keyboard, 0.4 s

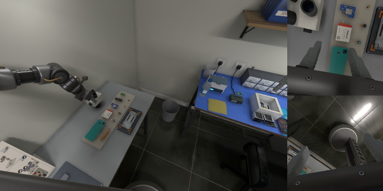R 447 256 210, 0 100 0, 55 0 -84, 110. L -347 610 502, 14 96 26, 89 -1 -46, 54. Base. Head 7 48. Camera 1628, 0 75 66, 100 0 0

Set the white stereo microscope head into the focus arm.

L> a20 f8 w78 i2 e1
